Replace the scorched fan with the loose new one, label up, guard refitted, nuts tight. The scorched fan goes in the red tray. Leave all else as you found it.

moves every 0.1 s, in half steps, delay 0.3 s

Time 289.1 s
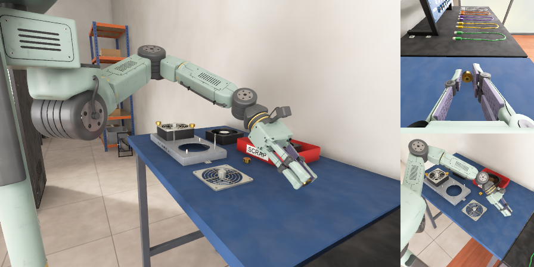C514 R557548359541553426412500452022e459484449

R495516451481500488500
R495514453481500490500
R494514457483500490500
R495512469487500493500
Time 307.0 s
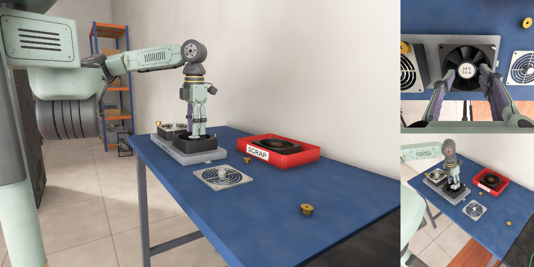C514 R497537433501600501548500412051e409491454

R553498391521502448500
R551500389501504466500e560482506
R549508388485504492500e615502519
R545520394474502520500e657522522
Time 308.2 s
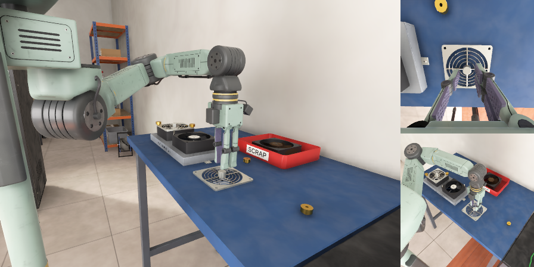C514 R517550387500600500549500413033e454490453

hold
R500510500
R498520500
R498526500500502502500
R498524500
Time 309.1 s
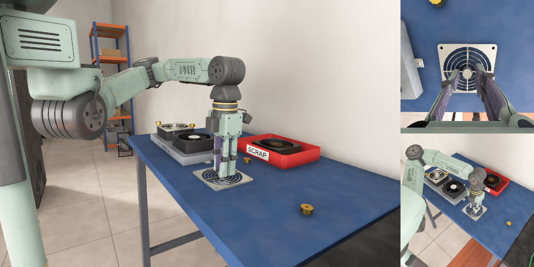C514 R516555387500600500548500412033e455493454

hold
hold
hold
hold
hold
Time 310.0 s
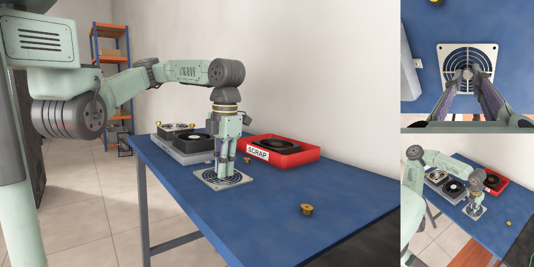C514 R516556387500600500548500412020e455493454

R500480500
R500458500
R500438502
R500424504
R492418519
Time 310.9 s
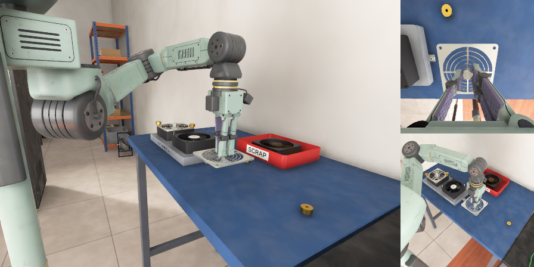C514 R516539389500600500548500412020e452486452

R461492591
R461500591e415512506
R463502589e414498497
R461502593e420506496
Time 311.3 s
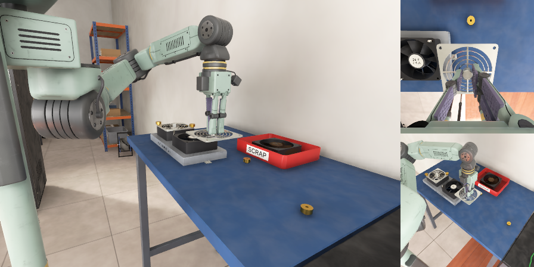C514 R509530404501600499548499412020e437488455

R461502587e429504491
R469512569e439492486
R479522546e459494490
R492524523
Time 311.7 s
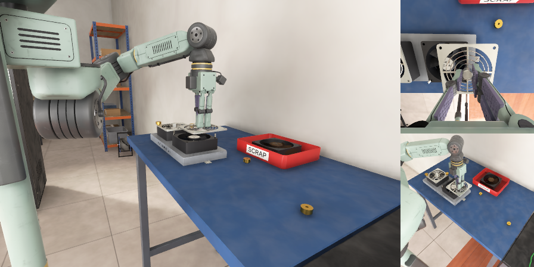C514 R501530423500600499548499412020e420490456

R497520508
R500510500
hold
hold
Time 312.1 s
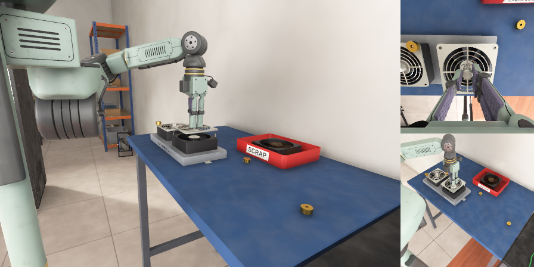C514 R496534434500600500548500412020e410491454

R500502500
R498504500
R498508500
R500512498
R500516498
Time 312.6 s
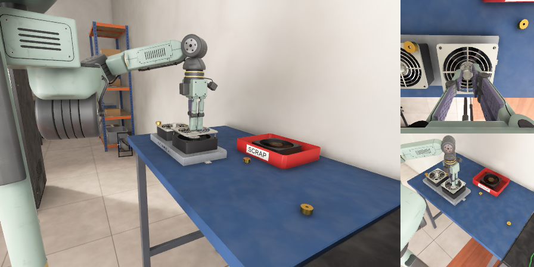C514 R496535434500600500548500412020e410491454

R500518500
R500518500498500500500
R500516500
hold
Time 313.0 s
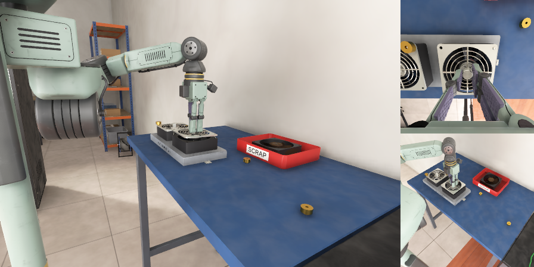C514 R496537434500600500548500412020e410492455

hold
R500506500
R500504502
hold
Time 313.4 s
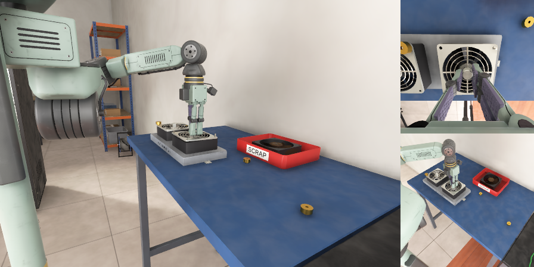C514 R496539434500600500548500412020e409493455

R498504500
hold
R498504498
hold
R500504498
R502504498
R502506500
R500506500
R500508500
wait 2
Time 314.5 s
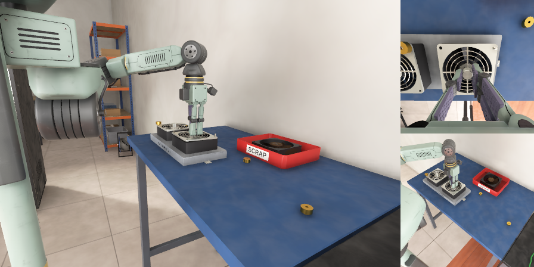C514 R496539434500600500548500412020e410493455

R500506502
R500504504
R498502504
R496502500
R496500498
R496500496
R500500496
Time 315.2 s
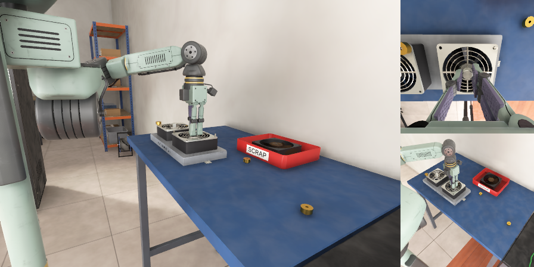C514 R496540434500600499548499412020e409494455

R502500496
R502500498
R502500500
R500502500
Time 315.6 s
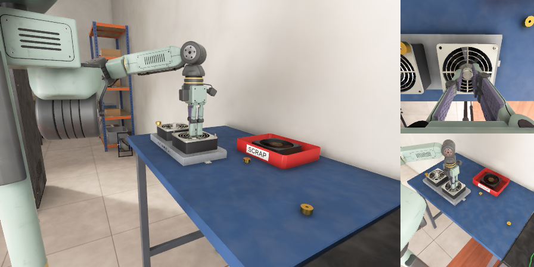C514 R496540433501600500548499412020e409494455

R498504500
hold
hold
R498504500500500500511
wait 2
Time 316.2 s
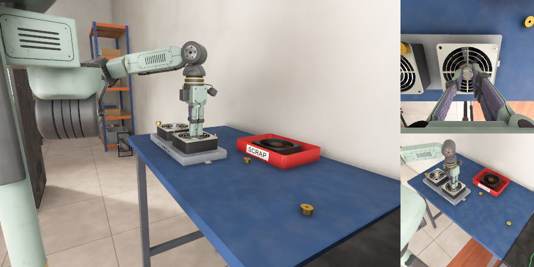C514 R496540433500600500548500412020e410494455

R500498500
hold
hold
hold
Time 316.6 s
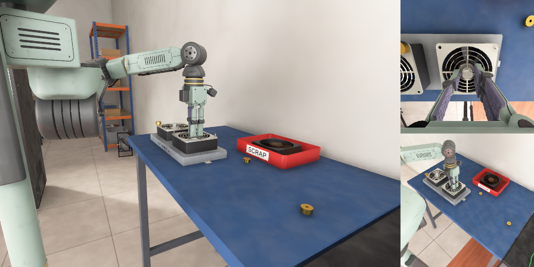C514 R496540433500600500548499412031e409494455

hold
R500482500
R502466498
R514458481507496491500
R530464461516490478500
R549478437526486456500
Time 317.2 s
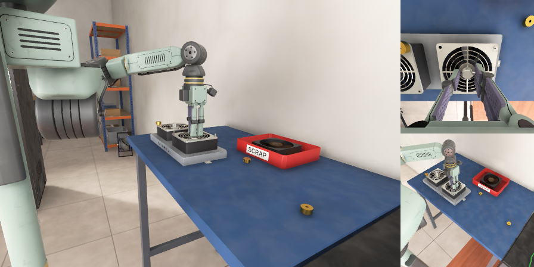C514 R496539433500600500548499412031e409493455

R560492420530482441500e497478490
R565498410518480441500e517480496
R566498404501482452500e548486505
R566498404483482466500e585512519
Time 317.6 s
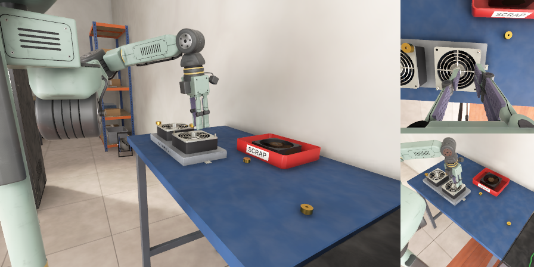C514 R502532426516598511553501415031e410487453

R564500406474482477500e603514514
R564500404469480485500e604496504
R562498406471480487500e611502499
R562500406469480487500e617522496
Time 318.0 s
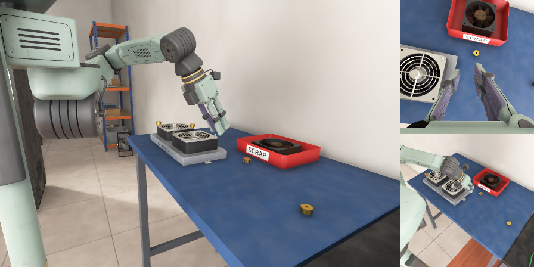C514 R515531407546587520563485424031e419484454

R563502408469480489500e610514487
R564500404469480493500e605498474
R562498404468480495500
R561498408470480495500e602514464
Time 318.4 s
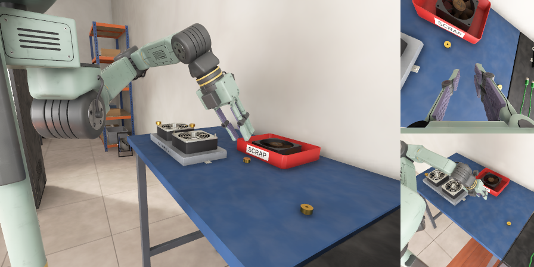C514 R529531386552585509570463439031e443486454

R562502406472480501500e615532457
R559514407478482524500e625522434
R553530415487482547500e623504414
R539560434497482568500e621510399
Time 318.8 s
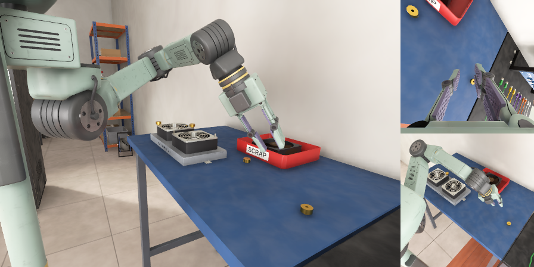C514 R542531367555583498576449460031e466486447

R523582454505484575500e609528398
R510580477506488557500
R501560492503492528500
R498530502501494508500
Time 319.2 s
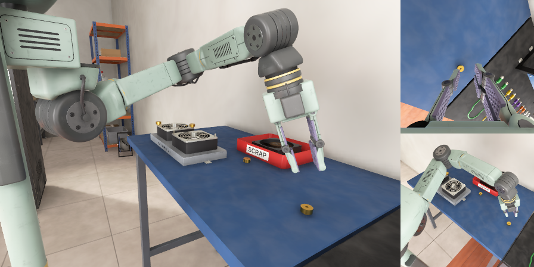C514 R553538349528596496593472477031e492489430

R500510502500498502500
hold
hold
hold
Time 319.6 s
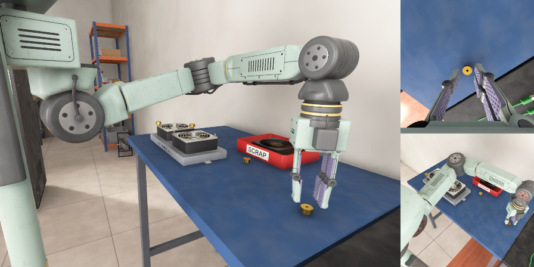C514 R554551346500600499599500483031e502495420

R500510500
R500522500500500498500
R500528502
R500524502
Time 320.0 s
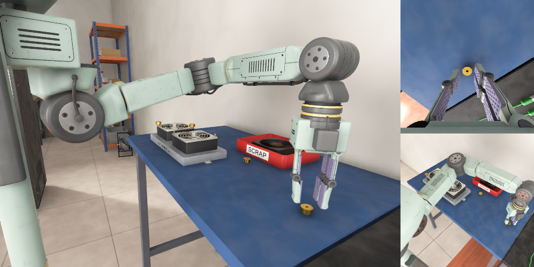C514 R554551346500600499599500483031e502495420

R500514500
R500506500502500500500
hold
R500500500500500500482
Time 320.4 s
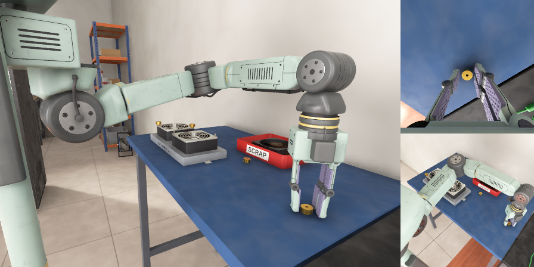C514 R554557346500600499599499483031e502497421

hold
hold
hold
hold
